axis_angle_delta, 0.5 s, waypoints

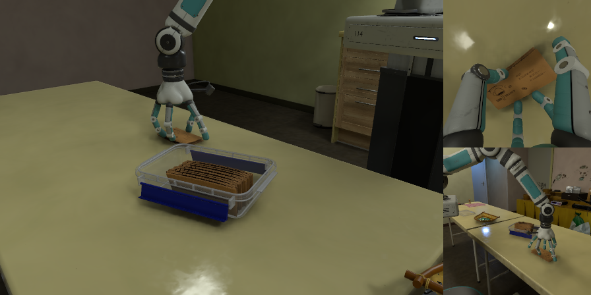R 593 -278 25, 0 0 -100, 96 28 0, 61, tips 0 -38 146, 92 -30 144, 22 32 146, -21 32 146, -97 -32 142. Camera 875 628 357, -39 -84 -38, -90 43 -3

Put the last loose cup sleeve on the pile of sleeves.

position: -0.1 0.0 3.6; gripper: 8.6; thumb: 0.0 -1.3 0.0; index: 2.1 -0.7 -1.5; middle: 0.8 0.9 0.0; ring: -0.9 0.9 0.0; little: -1.4 -0.4 -1.1
